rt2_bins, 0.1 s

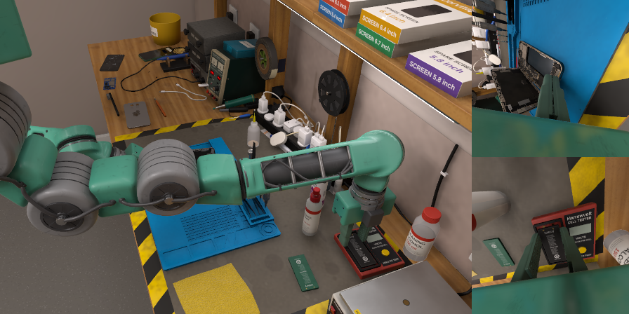R 549 -540 22, -1 1 -100, 94 -35 -2, 35. L 326 -130 13, 68 -30 -67, -62 27 -74, 0. Base. Camera -8 -825 713, 49 61 -63, 78 -62 1

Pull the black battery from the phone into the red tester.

0 128 128 128 128 128 128 132 128 128 128 128 128 128 255 128 128 128
